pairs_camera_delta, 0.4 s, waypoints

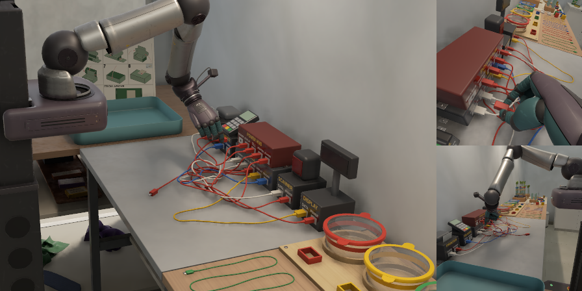R 2 -22 1990, 35 80 48, 38 34 -86, 1, tips 17 36 124, 17 59 126, 7 45 63, -10 42 56, -22 42 51. Base. Camera 799, 4 -93 -36

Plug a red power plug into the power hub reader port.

position x=+19 y=+4 z=+9 rotation rx=+0.0 ry=+0.8 rz=+0.2 grip=-1 thumb thumb_x=+2 thumb_y=+18 thumb_z=-7 index index_x=+2 index_y=-17 index_z=-7 middle middle_x=+0 middle_y=+0 middle_z=+1 ring ring_x=+0 ring_y=+0 ring_z=+0 little little_x=+0 little_y=+0 little_z=+0 | base forward=+0 left=+0 turn_left=+0.0
